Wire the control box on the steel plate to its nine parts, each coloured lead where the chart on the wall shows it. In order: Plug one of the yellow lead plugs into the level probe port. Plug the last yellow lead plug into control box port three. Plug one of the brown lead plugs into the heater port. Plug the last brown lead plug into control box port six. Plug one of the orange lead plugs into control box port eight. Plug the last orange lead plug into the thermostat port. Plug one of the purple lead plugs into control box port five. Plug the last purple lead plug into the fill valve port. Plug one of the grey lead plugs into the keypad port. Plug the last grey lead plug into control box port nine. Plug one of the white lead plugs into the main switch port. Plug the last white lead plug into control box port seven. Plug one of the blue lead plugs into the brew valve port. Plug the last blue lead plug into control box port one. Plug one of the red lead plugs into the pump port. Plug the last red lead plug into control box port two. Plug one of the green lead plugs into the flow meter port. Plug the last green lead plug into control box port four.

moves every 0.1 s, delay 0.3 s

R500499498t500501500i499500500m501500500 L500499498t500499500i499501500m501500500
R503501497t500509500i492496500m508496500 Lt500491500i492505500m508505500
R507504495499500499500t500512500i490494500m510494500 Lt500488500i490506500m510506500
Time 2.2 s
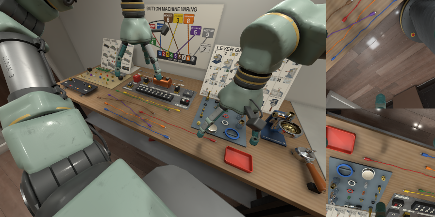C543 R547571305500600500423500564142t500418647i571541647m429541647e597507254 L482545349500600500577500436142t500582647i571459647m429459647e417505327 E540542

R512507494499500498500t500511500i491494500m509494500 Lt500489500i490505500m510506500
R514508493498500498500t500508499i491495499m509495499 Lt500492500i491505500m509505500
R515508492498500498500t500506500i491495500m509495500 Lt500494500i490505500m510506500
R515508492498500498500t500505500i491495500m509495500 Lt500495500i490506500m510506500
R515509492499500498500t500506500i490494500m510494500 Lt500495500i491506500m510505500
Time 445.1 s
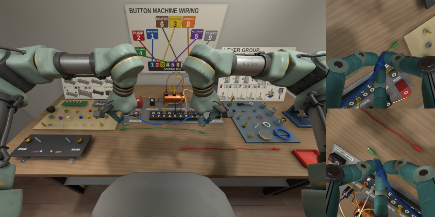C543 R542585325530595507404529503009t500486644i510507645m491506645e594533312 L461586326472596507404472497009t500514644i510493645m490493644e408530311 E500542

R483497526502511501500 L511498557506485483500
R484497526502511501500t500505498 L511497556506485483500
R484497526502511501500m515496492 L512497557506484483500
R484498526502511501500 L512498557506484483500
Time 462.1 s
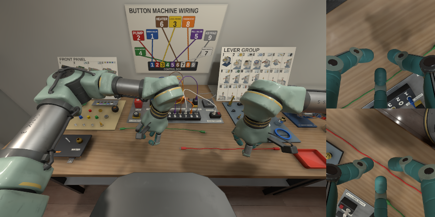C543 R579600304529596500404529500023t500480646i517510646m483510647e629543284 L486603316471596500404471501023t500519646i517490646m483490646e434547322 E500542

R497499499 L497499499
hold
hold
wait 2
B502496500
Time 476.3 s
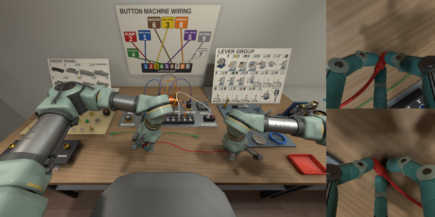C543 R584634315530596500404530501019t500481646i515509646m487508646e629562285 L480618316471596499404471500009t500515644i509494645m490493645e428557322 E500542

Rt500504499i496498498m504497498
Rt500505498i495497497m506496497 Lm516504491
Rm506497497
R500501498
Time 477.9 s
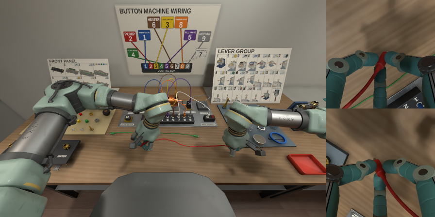C543 R580623314529596500404529501009t500485645i511505644m490504644e627558287 L478615317470596500404470500009t500515644i509494645m490493644e426556321 E500542

R450455512503499500500 L476462509
R448456513503499500500 L476462509502500500500
R447457513503500500500 L476462508502500500500
R447457513503500500500 L476462508503500500500
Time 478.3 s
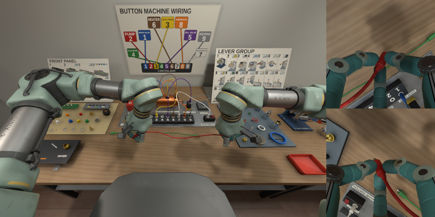C543 R566604318529596502404529501008t500486645i511506645m491505644e616545299 L470602320471596503404471499009t500515644i509494645m490493644e417543318 E500542

R452461511503500500500 L479465507
R461468509 L483472506t500497499
R474478505502500500500 L488481503501500500500m517504491
R486488503 L494489501
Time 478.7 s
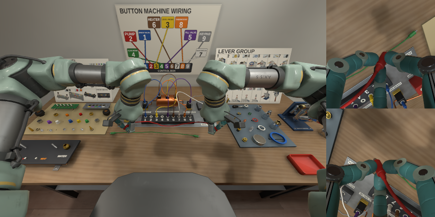C543 R551592322529595505404529502008t500486645i511506645m491505644e604538307 L463592323471595505404471498009t500515644i509494645m490493644e412536314 E500542

hold
hold
hold
Rm513496493
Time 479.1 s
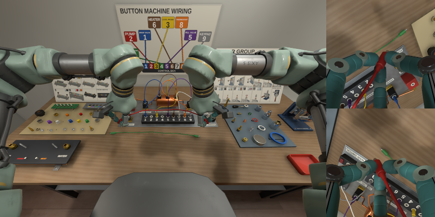C543 R542586324530595507405530503008t500486645i511506645m491505644e595531311 L460586324471596506404471498009t500515645i509494645m490493644e408530311 E500542

L500499499
R500499498
hold
L501499499
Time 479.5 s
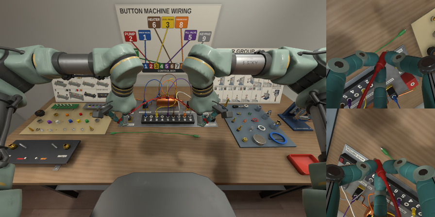C543 R542586324530595507404529503008t500486644i511506645m491505644e594531311 L460586324471595507404471498009t500515645i509494645m490493644e408530311 E500542

Lm517503491
Ri486495493
L500499499
hold
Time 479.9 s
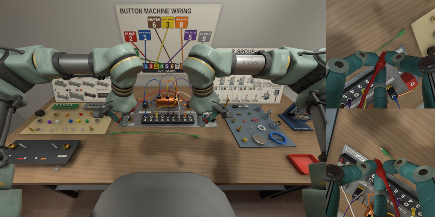C543 R542586324530595507404529503008t500486644i511506645m491505644e594531311 L460586324471595507404471498009t500515645i509494645m490493644e408530311 E500542

Rt500507497i486495492m513496493 Li484503491
hold
hold
Li483504491
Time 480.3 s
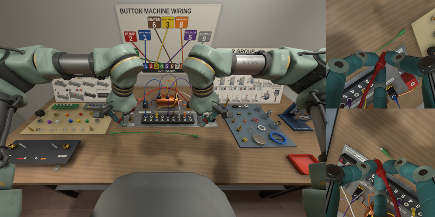C543 R542586324530595507404529503008t500486644i511506645m491505645e594531311 L460586325471595507404471498009t500515645i509494645m490493644e408530311 E500542

hold
hold
hold
Rm514497493
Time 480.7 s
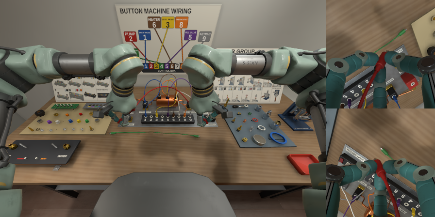C543 R542586324530595507404529503008t500486645i511506645m491505645e594531311 L460586325471595507404471498009t500515645i509494645m490493644e408530311 E500542

hold
hold
R489499503500502500500 L495498511503494496500
R478498508501504500500 L491498524505488493500
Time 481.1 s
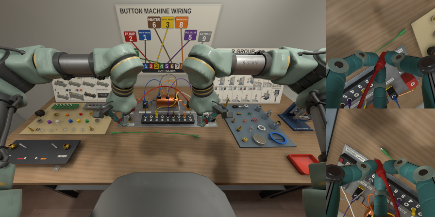C543 R542586324530595507404529503008t500486645i511506645m491505645e594531311 L460586325471595507404471498009t500515645i509494645m490493644e408530311 E500542

R468498511501506501500 L486498535507483489500
R464498513501507501500t500506497i485495492 L484498539507482488500
R464498513501507501500 L484498539508481487500
R465498512501507501500 L485497538508481488500
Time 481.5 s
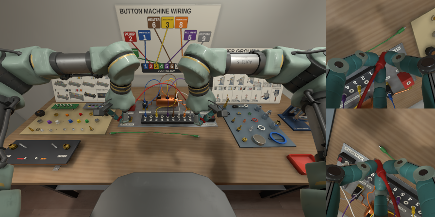C543 R537585326530595506405529506008t500486645i511506645m491506645e588531314 L458585331476597508404477487009t500515645i509494645m490493644e404532310 E500542

R466498512502507501500 L486498538508481488500
R467498512502507501500 L486497538508481488500
R466498512502507501500 L486498538508481488500
R466498512501507501500 L486497538508481488500
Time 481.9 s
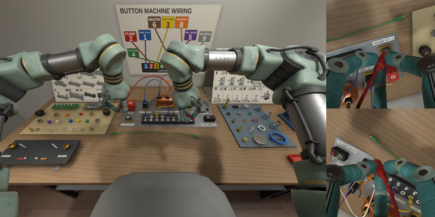C543 R527585330529595505405528513008t500486645i510507645m491506645e581531316 L454585342486598511406491468009t500515645i509494645m490493644e399536307 E500542

R466498512501507501500 L486498538508481488500
R466498512501507501500 L486498538508481488500
R467498512501507501500 L488500537508481488500
R467498512501507501500 L489502537508481488500
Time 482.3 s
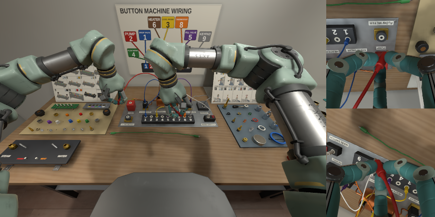C543 R516585334529596504406528521008t500486645i510507645m491506645e569531319 L450585355497598517415506448009t500515645i509494645m490493644e395542306 E500542

R467499512501507501500 L492506537508481488500
R467500513502508501500i485495491 L494510537508481488500
R469503514501508501500 L498516537508481488500
R472507515500509501500 L501520536508481488500
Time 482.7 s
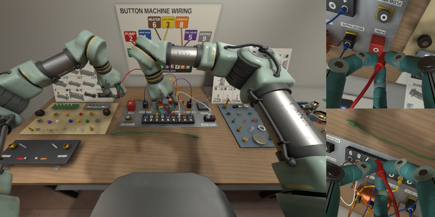C543 R505585339529596502408527529008t500486645i510507645m491506645e557531320 L446585368506596526430522433009t500515645i509494645m490493644e394547306 E500542

R479512515498510501500m515496492 L504525534508481488500
R486517515495510501500 L505530532508482488500i483503490
R493521514494510501500 L506540530507486491500
R498523513493509501500 L508548527505490493500m516504491
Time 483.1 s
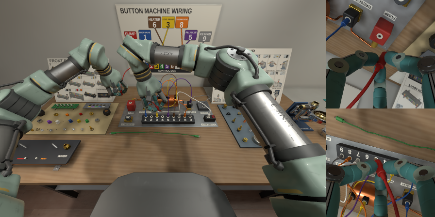C543 R493587344528596499412526539008t500486645i510507644m491506645e543533319 L445592382513592537452538421009t500515645i509494645m490493644e396558307 E500542

R500521511494508501500 L507547521504493496500i484503491
R502516508496506501500 L506538514
R501510504498504501500 L504522507502498499500i483504491
L503509502501499499500
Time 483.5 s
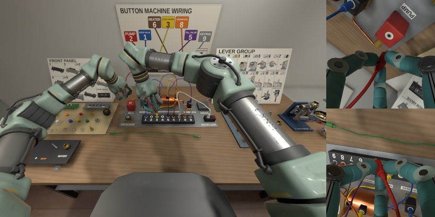C543 R491593348527596489416529545008t500486645i510507644m491506645e538538319 L447604391515589543466546418009t500515645i509493644m490493644e399567308 E500542

hold
Rt500505497
Li483504490
hold
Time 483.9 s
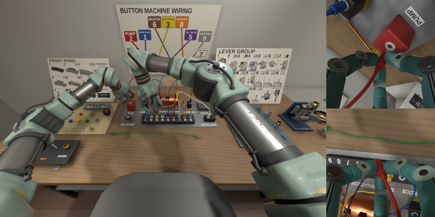C543 R491597350525596485417529548008t500486645i510507644m491506645e535541319 L448612394516588545470548418009t500515645i509493645m490493644e402574308 E500542

hold
hold
R503499498 Li483503491
L502497498
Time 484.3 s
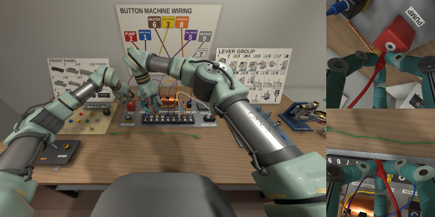C543 R491597350525596485417529548009t500486644i510507644m491506645e535541319 L448612394516588545470548418009t500515645i509493644m490493644e402575308 E500542

hold
hold
R502498498 L501498499
Rt500505498
hold
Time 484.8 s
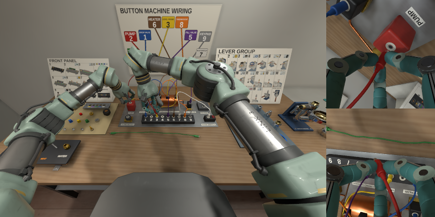C543 R492597350525596485417529548009t500486644i510507644m491506645e536542320 L448612394516588545470548418009t500515645i509493644m490493644e402574308 E500542

L501499499
L500502500499500501500
L500504501
L500506500
L501506500
L501507499
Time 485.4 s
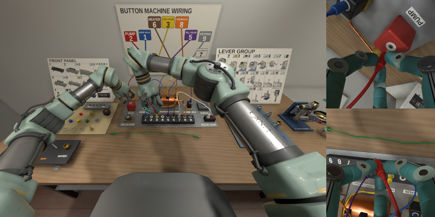C543 R492597350525596486417529548009t500486645i510507644m491506645e536541320 L448612394516588545470548418009t500515645i509493644m490493644e402575309 E500542

Rm516497491 L501507499
L501508499
L501507499t500498499i484503491m516503491
Ri484495491 L501508499
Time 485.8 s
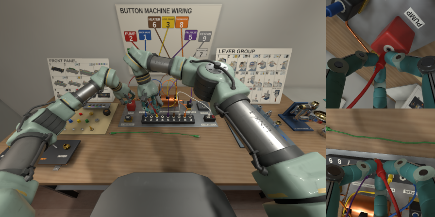C543 R492597350525596485417529548009t500486645i510507644m491506645e536541320 L448615395515588545470547417009t500515645i509493644m490493644e403575309 E500542

Li485504492
L500506499
hold
hold
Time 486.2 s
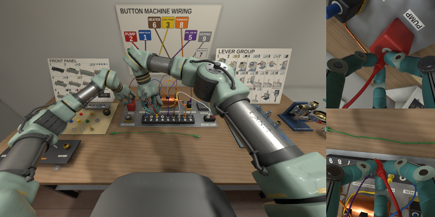C543 R492597350525596486417529548009t500486645i510507644m491506645e536541320 L448617395515588545470548417010t500514644i509492644m490492644e403577309 E500542

hold
hold
L500505498501500499500t500493497i476510484m523510485
L500505497504500498500t500489495i472512479m527512480
L499507497
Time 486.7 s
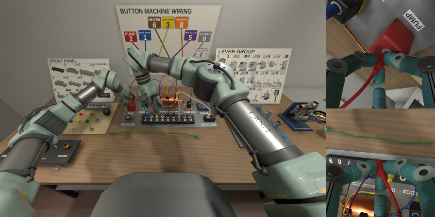C543 R492597350525596486417529548009t500486645i510507644m491506645e536542320 L448617395516588545470548418010t500514644i509492644m490491644e403577309 E500542

L500509497503500498500
L500511498
L501512499i474512481
hold
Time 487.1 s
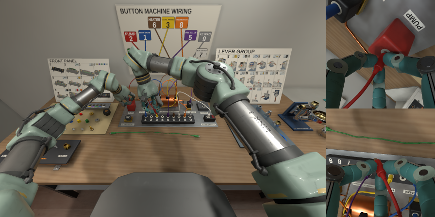C543 R492597351525596486417529548009t500486645i510507644m491506645e536542320 L448617395517586548471551419009t500512643i508492644m491492644e401579308 E500542

R501500500
hold
hold
hold
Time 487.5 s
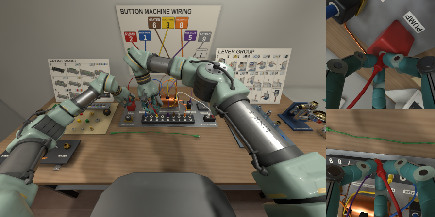C543 R492597351525596486417529548009t500486645i510507644m491506645e536542320 L448618395518585549471552420009t500512643i508491644m491491644e401580307 E500542

L501503499
L501500499
L501497499
L501495499t500493497i480509487m521510486
Lt500497499i492503496m508503496
Lt500500499i500499500m500499500
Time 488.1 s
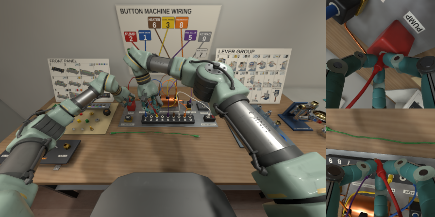C543 R492597351525596485417529548009t500486645i510507644m491506645e536542320 L448618395518585549471552420009t500512643i508492644m491491644e401580307 E500542

Ri484496491 Lt500501499i501498500m499498500
hold
hold
L501497499
L501493499i499500499
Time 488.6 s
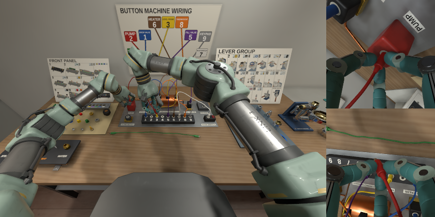C543 R492597350525596486417529548009t500486645i510507644m491506645e536541320 L448617394518586548471552419013t500515644i511491645m489491645e401579306 E500542

L501487499t500498499
L500476497
R501499499 L498466491t500498500
R501501501502502503500t500504498i484495491 L493463475e484488493
R500503504504504505500 L487466459499501501500t500501502i503499502m498500501e475495484
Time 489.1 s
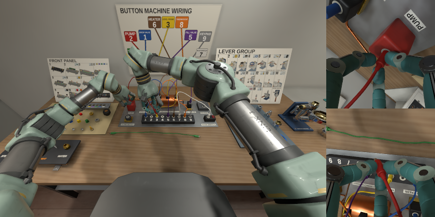C543 R492597350525596486417529548009t500486645i510507644m491506645e536541320 L448616394518586549471552419013t500515643i510490644m489490644e401579307 E500542

R500505507506505508500 L486474455497505504500t500504502i505500502m496500501e475495483
R500505508508505509500 L488481461495511507500t500505502i506500502m495500502
R500506509508505509500 L493486470493516510500t500505501
R500506509508505509500 L495489476491518512500t500503501i503500501m497500501
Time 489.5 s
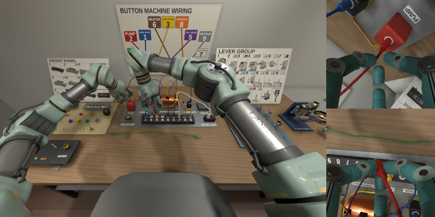C543 R491598351523596486418527550009t500486645i510507644m491506645e537542320 L446606388518586549471552420012t500513644i510490644m489490644e396575304 E500542

R500506509507506509500 L496492477491519513500t500502501
R500505508508506509500 L494493476491519513500
R500505508508506509500 L494494472491520512500
R499506508508505509500 L493495469491520512500
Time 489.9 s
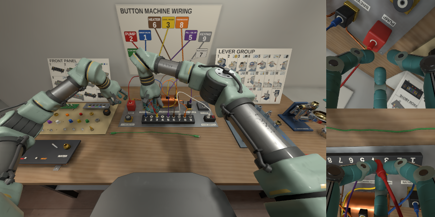C543 R491600355513599494419514557009t500486645i510507644m491506645e544547322 L442601377516590541455544422021t500519646i516491646m484490646e390570302 E500542

R499506508508505509500 L492496465490520512500
R499506508507505509500e513525500 L491498462491520513500
R500506507507505509500e513525500 L491499460491520513500
R500506507507505509500e513525499 L490500458491520513500
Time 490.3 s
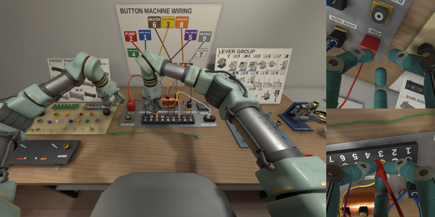C543 R490602358503600502422501563009t500486645i510507644m491506645e550552323 L440599369511595529433528431023t500520646i517491646m483490646e388563301 E500542

R500506507508506509500e514520499 L490500458490519513500
R499506506508506509500e513521498 L490499458491519513500
R499507506508506509500e512521498 L490500458491519513500
R499508506508505509500 L490500458491519512500
